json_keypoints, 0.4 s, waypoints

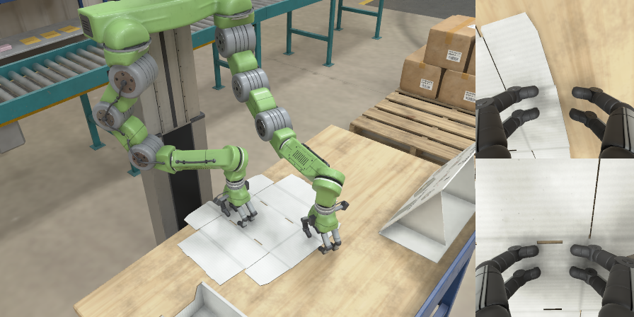R 333 -44 820, 0 0 -100, -100 0 0, 43, tips 18 -29 130, 18 29 130, -18 29 130, -18 -29 130. L 607 58 838, -7 2 -100, 97 -24 -7, 45, tips 18 31 131, 18 -30 130, -18 -30 130, -18 30 130. Base. Camera 1193 -727 1839, -64 52 -57, 66 75 -5
{"right": {"points": [332.5, -44.3, 940.1, 364.2, -43.7, 820.2, 301.5, -43.9, 820.0], "thumb": [18.4, -29.4, 130.4], "index": [18.4, 29.4, 129.8], "middle": [-18.4, 29.3, 129.9], "ring": [-18.4, -29.3, 130.0]}, "left": {"points": [615.3, 55.4, 957.3, 638.5, 49.9, 835.2, 575.2, 65.6, 840.0], "thumb": [18.4, 31.0, 130.6], "index": [18.4, -30.4, 130.5], "middle": [-18.4, -30.3, 130.5], "ring": [-18.4, 30.2, 130.3]}, "base": [0.0, 0.0, 0.000]}

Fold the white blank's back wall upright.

{"right": {"points": [331.8, -43.9, 930.8, 367.8, -43.8, 810.7, 295.1, -43.9, 810.9], "thumb": [18.4, -33.3, 132.4], "index": [18.4, 35.4, 133.9], "middle": [-18.4, 35.3, 132.9], "ring": [-18.4, -35.7, 133.6]}, "left": {"points": [610.3, 55.6, 942.5, 633.4, 50.0, 820.5, 570.2, 65.8, 825.3], "thumb": [18.4, 30.9, 130.6], "index": [18.4, -30.6, 130.6], "middle": [-18.4, -30.6, 130.6], "ring": [-18.4, 30.5, 130.4]}, "base": [-0.2, 0.2, 0.000]}
